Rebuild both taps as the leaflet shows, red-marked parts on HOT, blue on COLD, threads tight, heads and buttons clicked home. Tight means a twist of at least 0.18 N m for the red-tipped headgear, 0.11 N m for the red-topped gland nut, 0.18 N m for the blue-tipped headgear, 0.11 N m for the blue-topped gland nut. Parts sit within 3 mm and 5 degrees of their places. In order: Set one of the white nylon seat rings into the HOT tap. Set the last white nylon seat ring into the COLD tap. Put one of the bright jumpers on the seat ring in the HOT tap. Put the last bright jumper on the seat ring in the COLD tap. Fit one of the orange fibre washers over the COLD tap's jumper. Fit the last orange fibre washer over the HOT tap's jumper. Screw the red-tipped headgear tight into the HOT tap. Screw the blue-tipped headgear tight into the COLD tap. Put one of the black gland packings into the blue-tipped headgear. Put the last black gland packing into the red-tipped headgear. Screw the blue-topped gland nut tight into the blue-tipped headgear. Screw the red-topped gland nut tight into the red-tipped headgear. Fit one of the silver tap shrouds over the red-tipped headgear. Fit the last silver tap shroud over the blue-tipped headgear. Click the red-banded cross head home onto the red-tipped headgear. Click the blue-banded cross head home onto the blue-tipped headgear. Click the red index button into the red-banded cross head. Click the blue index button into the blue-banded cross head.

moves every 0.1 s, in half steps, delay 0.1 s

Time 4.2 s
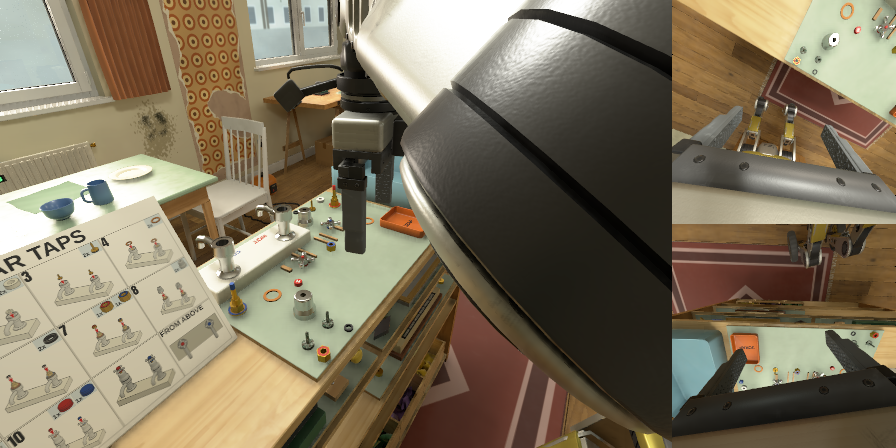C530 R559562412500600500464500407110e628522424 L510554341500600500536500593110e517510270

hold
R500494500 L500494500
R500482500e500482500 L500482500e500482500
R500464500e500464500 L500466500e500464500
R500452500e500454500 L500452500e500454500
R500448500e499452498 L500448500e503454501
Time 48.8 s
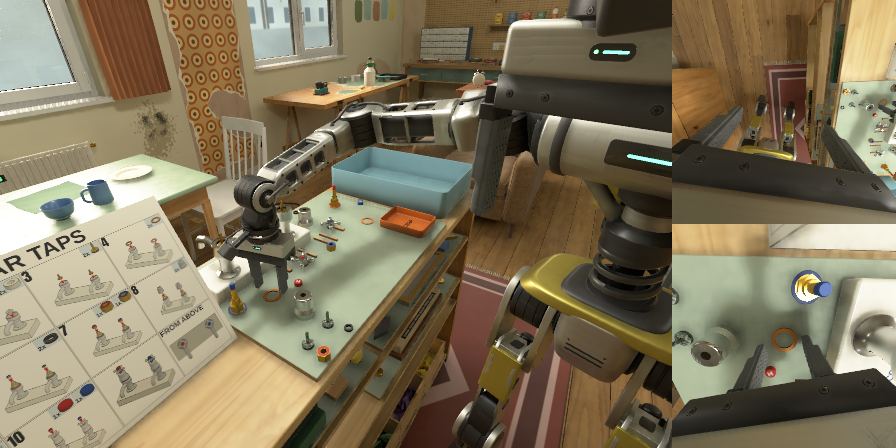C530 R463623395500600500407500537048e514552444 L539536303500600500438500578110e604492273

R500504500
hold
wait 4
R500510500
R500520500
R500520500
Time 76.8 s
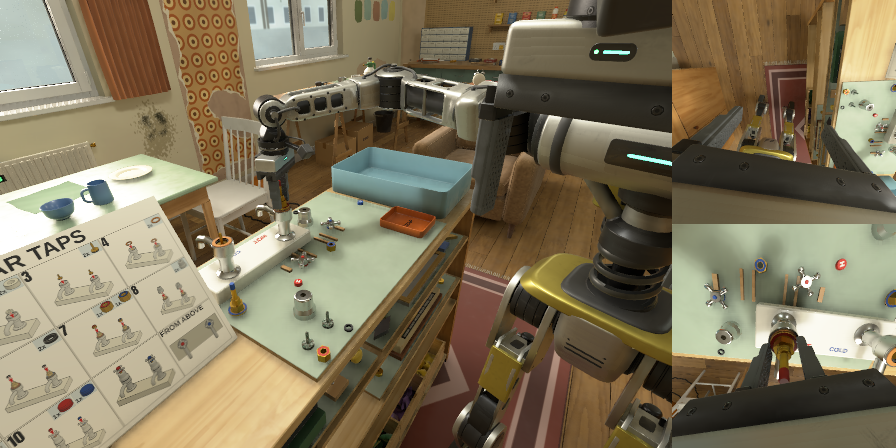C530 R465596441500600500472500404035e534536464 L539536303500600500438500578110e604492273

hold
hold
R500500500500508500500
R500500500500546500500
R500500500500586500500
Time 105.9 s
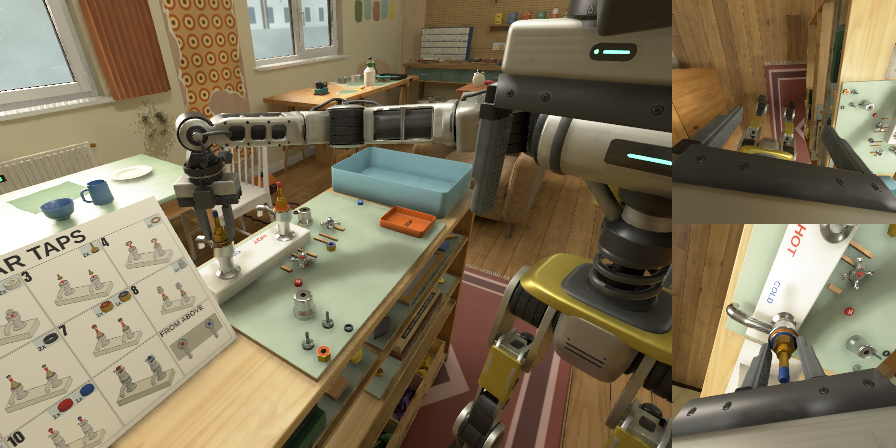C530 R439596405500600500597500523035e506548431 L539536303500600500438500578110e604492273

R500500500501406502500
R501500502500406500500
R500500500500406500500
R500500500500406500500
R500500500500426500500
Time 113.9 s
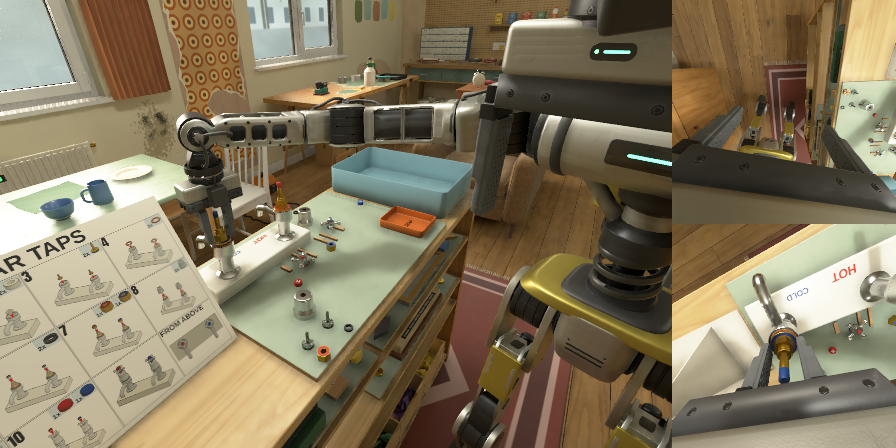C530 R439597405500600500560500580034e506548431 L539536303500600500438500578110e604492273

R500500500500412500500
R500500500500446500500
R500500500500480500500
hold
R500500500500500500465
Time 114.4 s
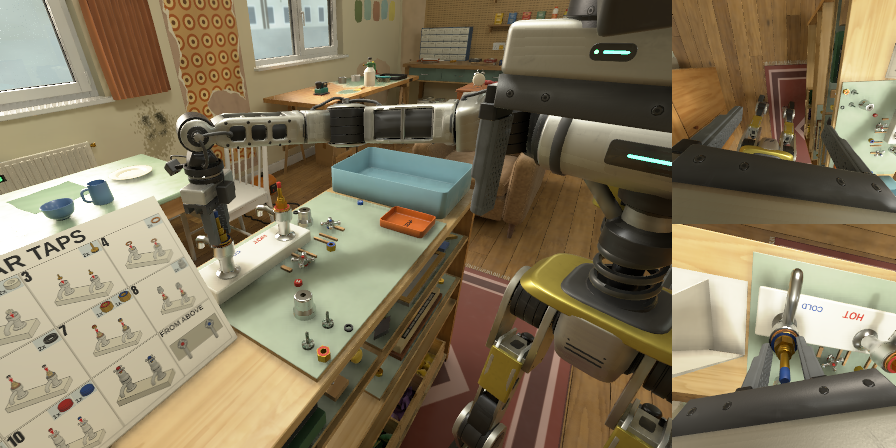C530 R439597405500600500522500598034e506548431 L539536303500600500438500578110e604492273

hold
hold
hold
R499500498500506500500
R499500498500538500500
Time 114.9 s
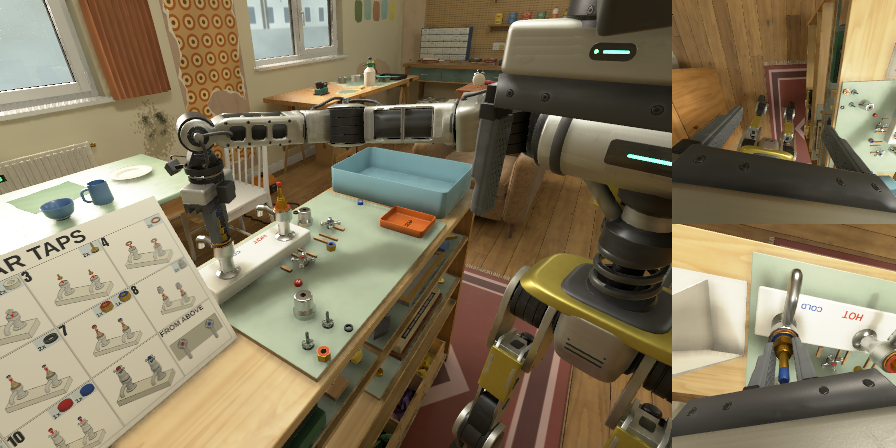C530 R439597405500600500523500597023e506548431 L539536303500600500438500578110e604492273

R499500498500574500500
R499500498500592500500
R499500498500594500500e500494500
R499500498500594500500
R499500498500596500500
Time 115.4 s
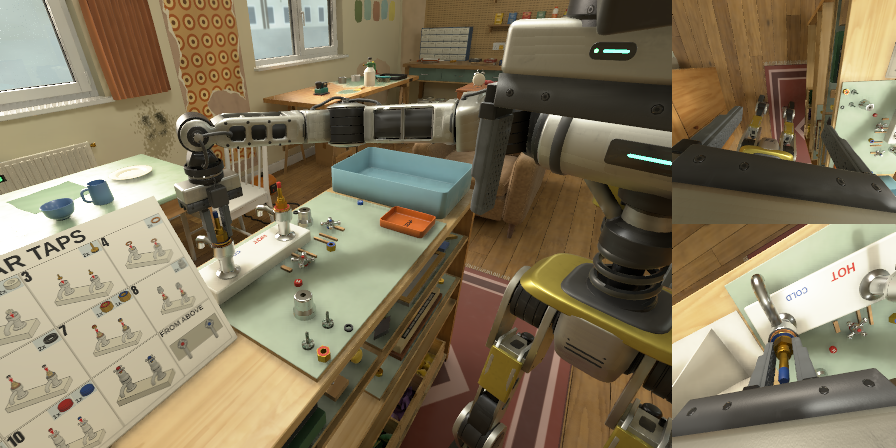C530 R439597405500600500585500553023e506547431 L539536303500600500438500578110e604492273

R499500498500596500500
R500500500500594500500
R500500500500594500500
R500500500500594500500
R499500498500594500500
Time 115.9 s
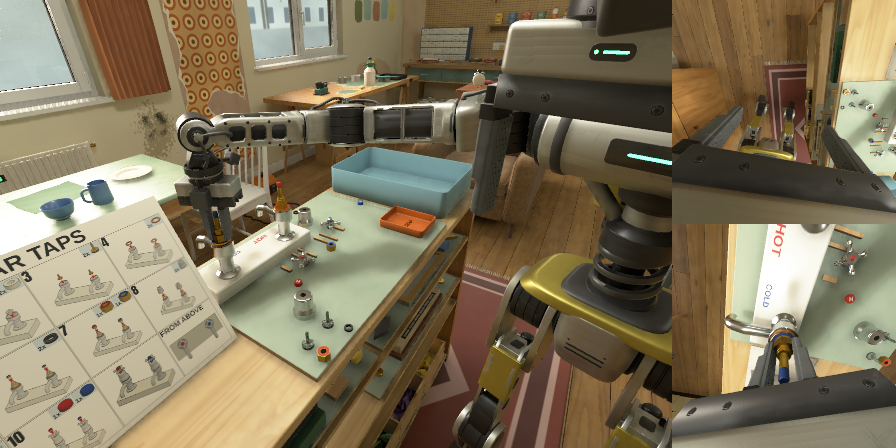C530 R439597405500600500595500469023e506548431 L539536303500600500438500578110e604492273

R499500498500588500512
R499500498500556500500
hold
R501502502500504500500
R501500502500494500500
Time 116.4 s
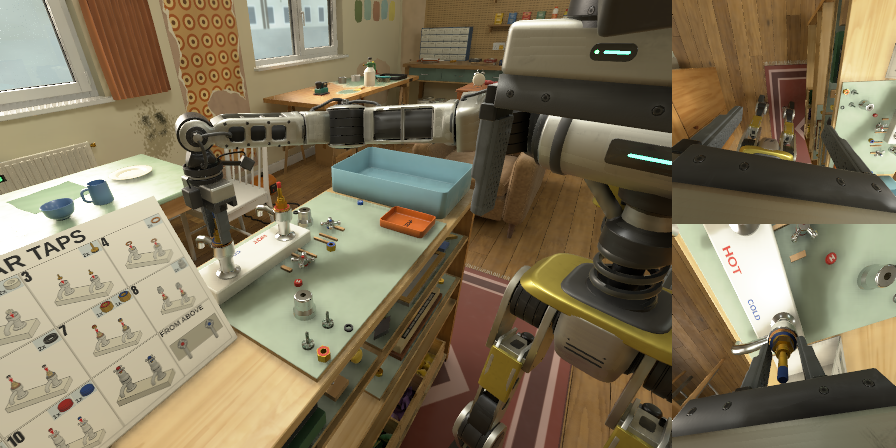C530 R438597405500600500574500432035e506548431 L539536302500600500438500578110e604492273

R500500500500460500500
R500500500500426500500
R500500500500410500500
R500500500500406500500
R500500500500406500500
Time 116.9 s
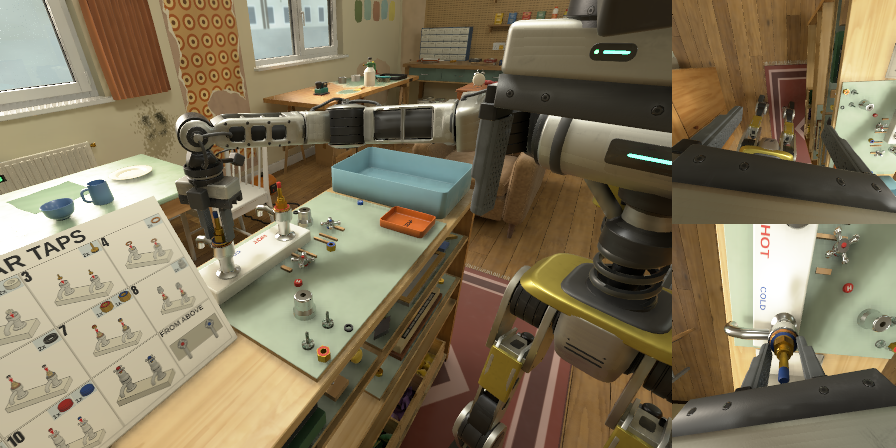C530 R439597405500600500598500479035e506548431 L539536303500600500438500578110e604492273

R500500500500406500500
R500500500500406500500
R500500500500404500500
R500500500500404500500
R500498500500406500500
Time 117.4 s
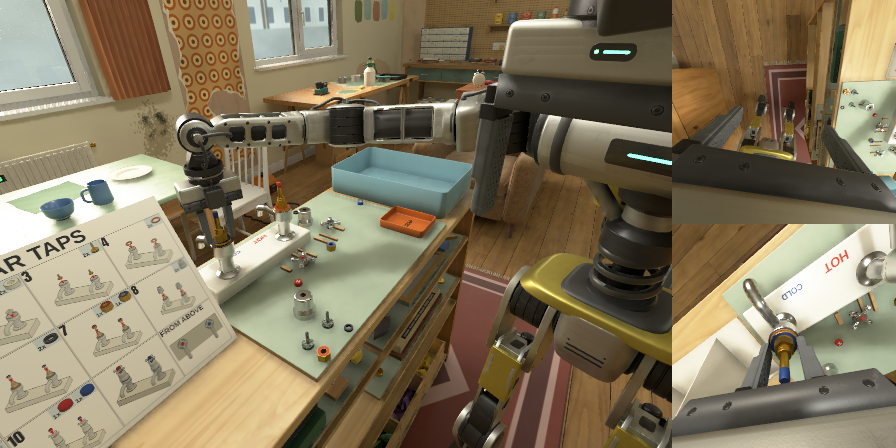C530 R439597405500600500573500569035e506548431 L539536303500600500438500578110e604492273

R500498500500406500500
R501500502500412500500
R501502502500444500500
hold
R500500500
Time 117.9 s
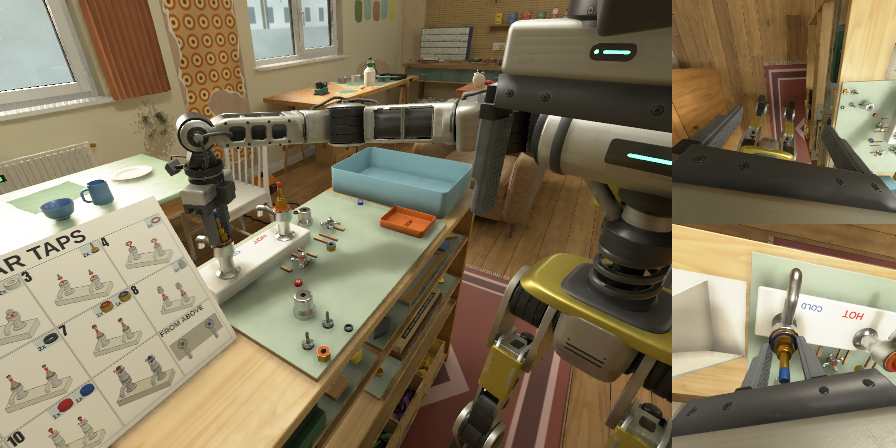C530 R439597405500600500522500598035e506547431 L539536303500600500438500578110e604492273

R500500500500500500465
hold
hold
hold
R499500498500508500500
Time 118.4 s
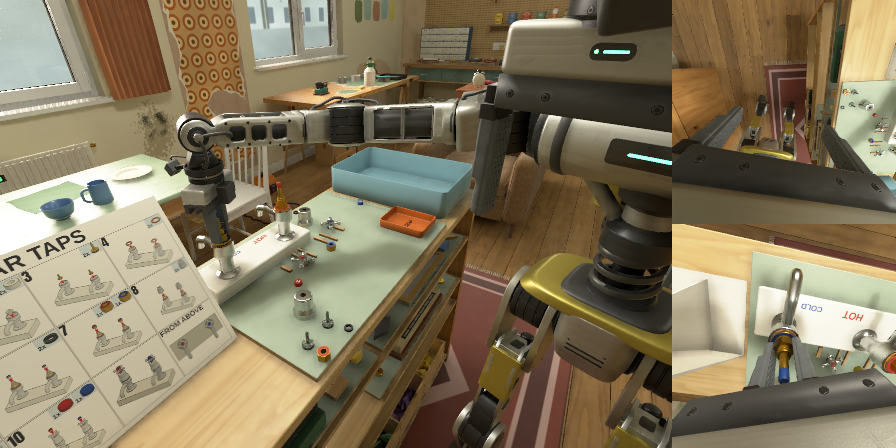C530 R439597405500600500521500598024e506548431 L539536303500600500438500578110e604492273

R499500498500540500500
R499500498500574500500
R499500498500590500500
R499500498500594500500
R499500498500594500500
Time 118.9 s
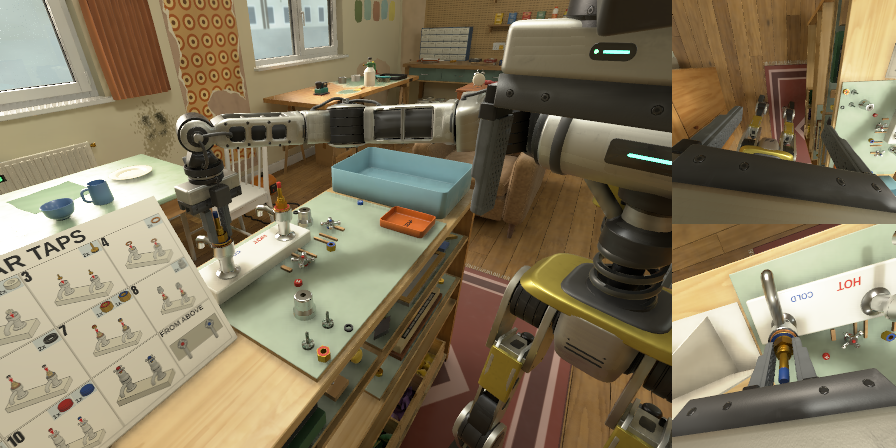C530 R439597405500600500569500573023e506548431 L539536303500600500438500578110e604492273

R499500498500594500500
R500500500500594500500
R500500500500594500500
R500500500500594500500
R499500498500594500500e503494503
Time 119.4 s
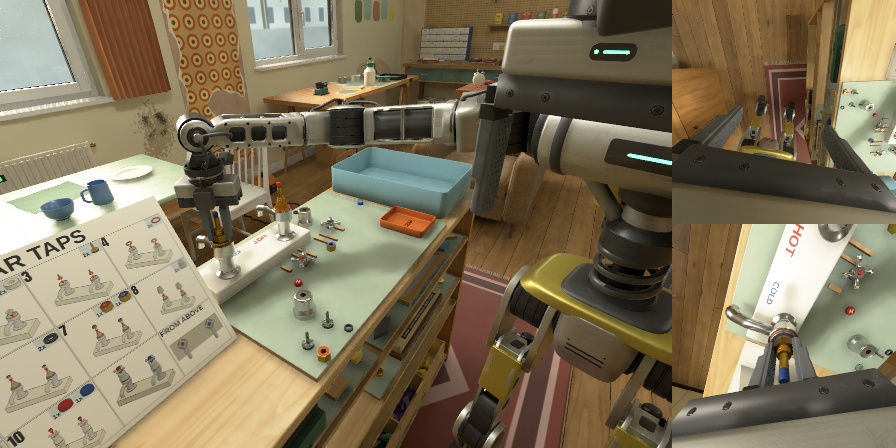C530 R439597405500600500599500486023e506549431 L539536303500600500438500578110e604492273

R499500498500594500500
R500500500500588500500
R500500500500556500500
R500500500500522500500
hold
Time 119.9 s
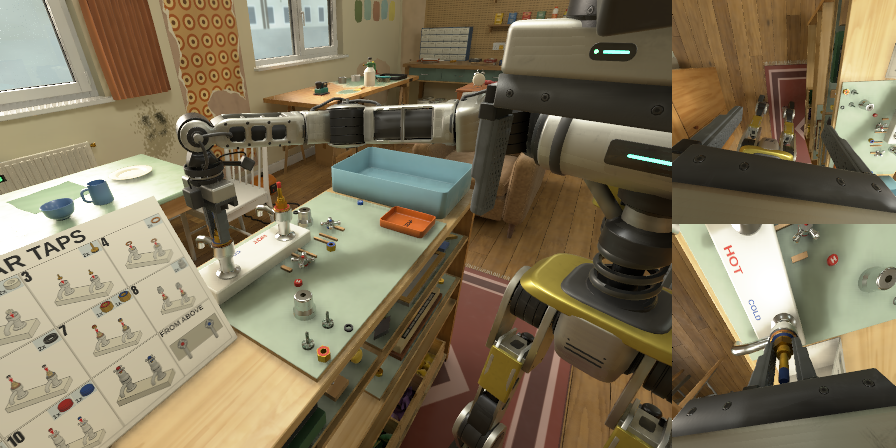C530 R439597405500600500574500432023e506548431 L539536303500600500438500578110e604492273

hold
R500500500500500500511
hold
hold
R500500500
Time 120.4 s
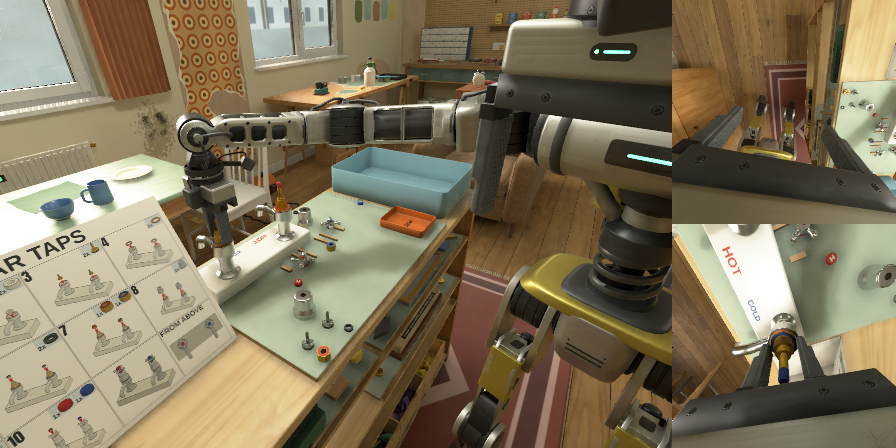C530 R439597405500600500573500432034e506548431 L539536302500600500438500578110e604492273

R500500500500494500500
R500500500500460500500
R500500500500426500500
R500500500500410500500
R500500500500406500500
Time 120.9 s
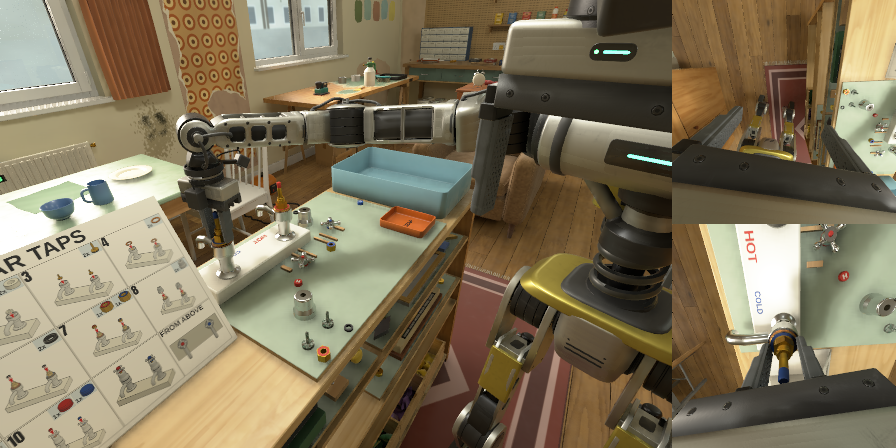C530 R439597405500600500596500471034e506548431 L539536303500600500438500578110e604492273

R500500500500406500500
R500500500500406500500
R500500500500406500500
R500500500500406500500
R500500500500406500500
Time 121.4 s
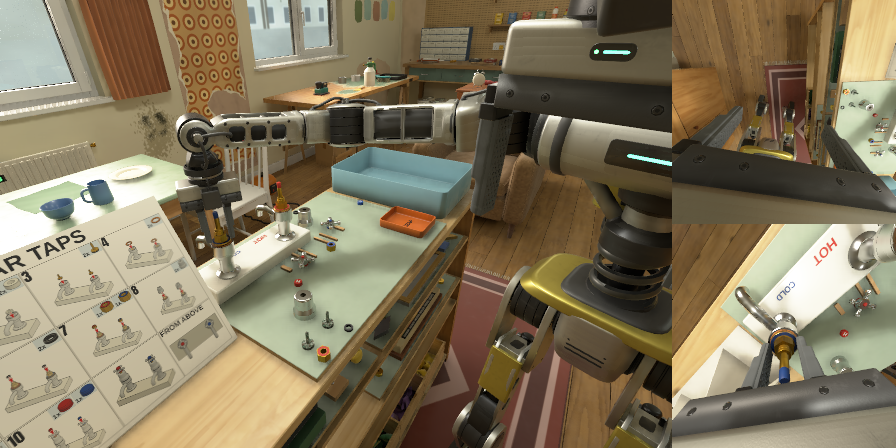C530 R439597405500600500584500554034e506548431 L539536303500600500438500578110e604492273

R500500500500404500500
R500500500500404500500
R500500500500412500500
R500500500500446500500
R500500500500480500500
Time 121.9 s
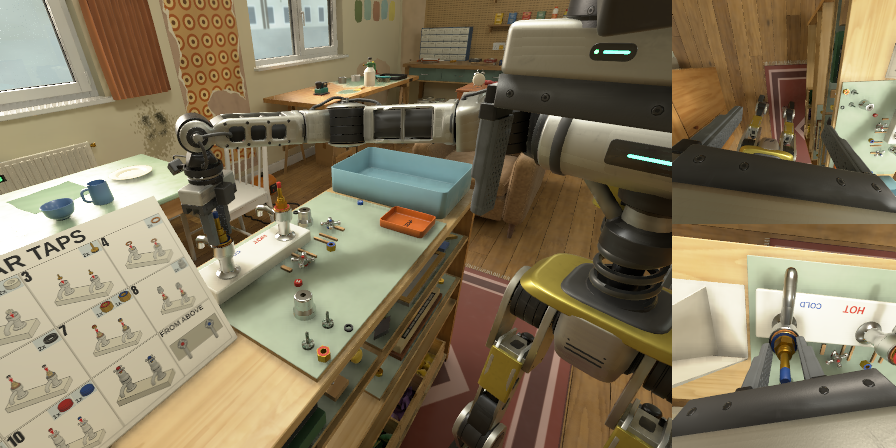C530 R439597405500600500525500597034e506547431 L539536303500600500438500578110e604492273

hold
R500500500500500500465
hold
hold
hold
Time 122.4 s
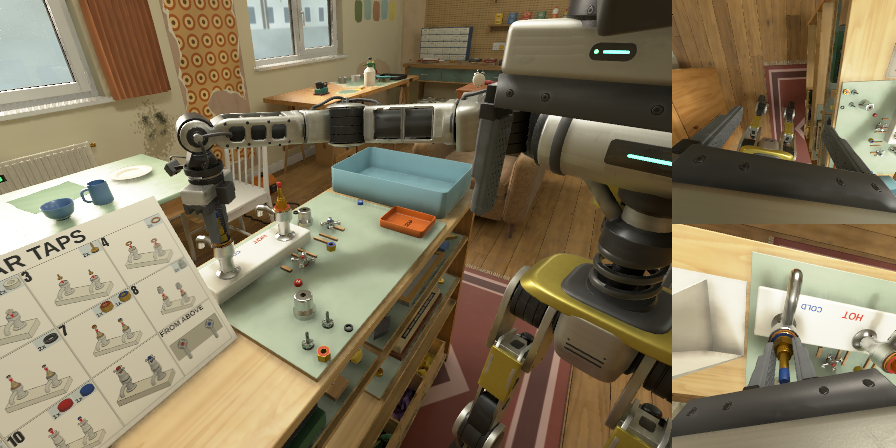C530 R439597405500600501522499598023e506547431 L539536303500600500438500578110e604492273

R499500498498506501500
R499500498498538501500
R499500498500574500500
R499500498500592500500
R499500498500594500500
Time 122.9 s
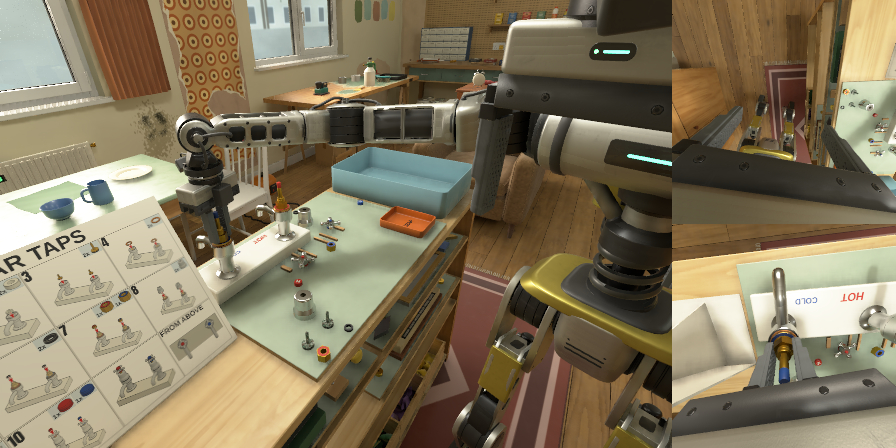C530 R439597405500600500555500584023e506548431 L539536303500600500438500578110e604492273

R499500498500594500500
R499500498500594500500
R499500498501594502500
R499500498501594502500
R499500498500596500500
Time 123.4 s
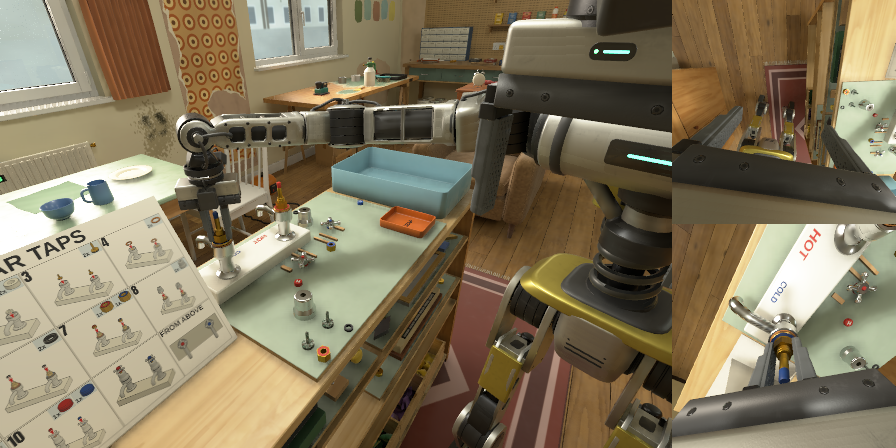C530 R439597405500600500600500503023e506548431 L539536303500600500438500578110e604492273

R499500498500596500500
R499500498500594500500
R499500498500588500511
R499500498500556500500
hold
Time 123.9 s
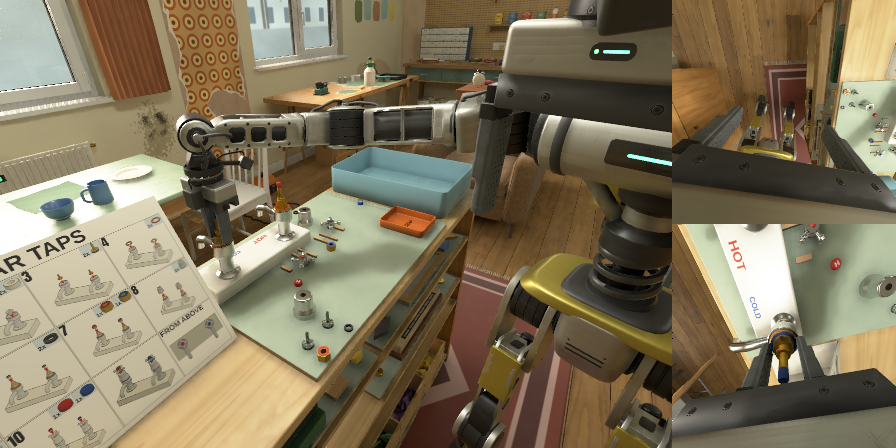C530 R439597405500600500576500435034e506549431 L539536303500600500438500578110e604492273

hold
R501500502500494500500
R500500500500462500500
R500500500500426500500
R500500500500408500500
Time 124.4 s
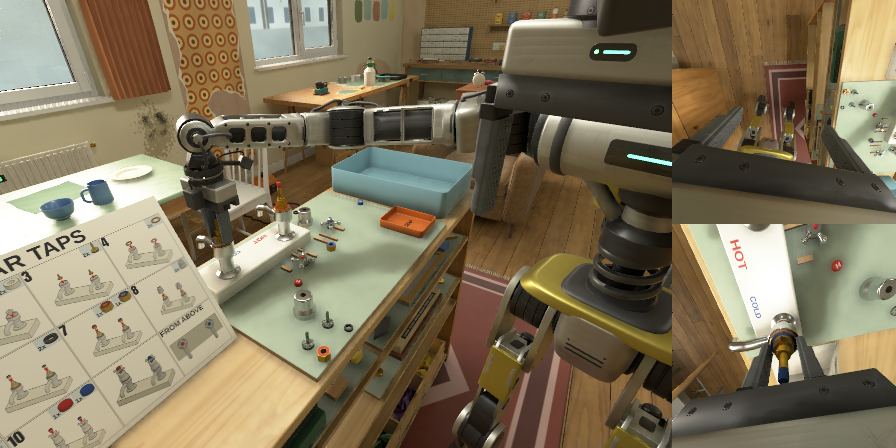C530 R439597405500600500585500447034e506549431 L539536303500600500438500578110e604492273

R500500500500406500500e501490504
R500500500500406500500
R500498500500406500500
R501500502500406500500
R501500502500406500500
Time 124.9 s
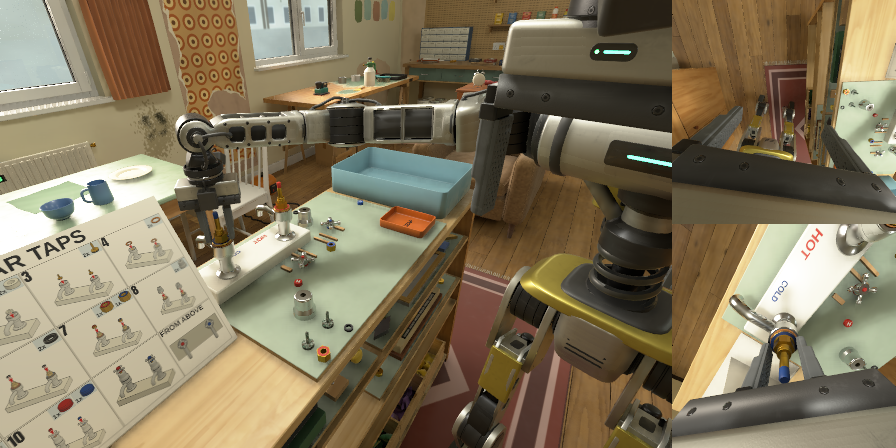C530 R439597405500600500592500539034e506547431 L539536303500600500438500578110e604493273

R500500500500406500500
R499500498500404500500
R500500500500404500500
R500500500500412500500
R500500500500446500500
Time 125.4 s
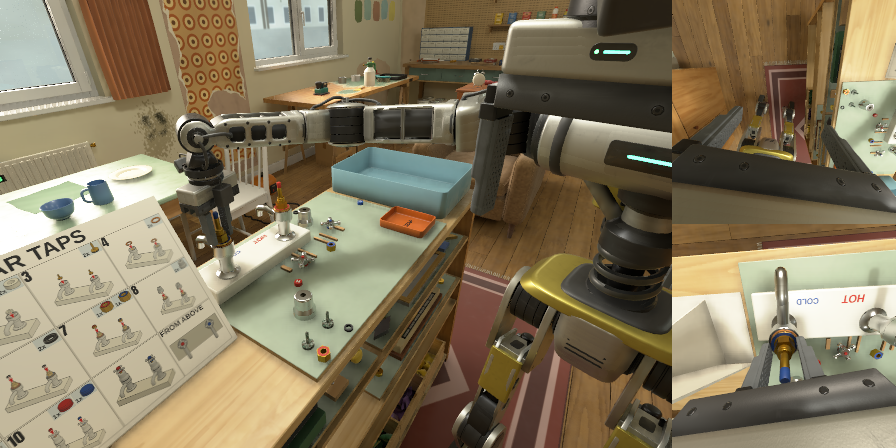C530 R439597405500600500530500595034e506547431 L539536303500600500438500578110e604493273

R500500500500480500500
hold
R500500500500500500465
hold
hold
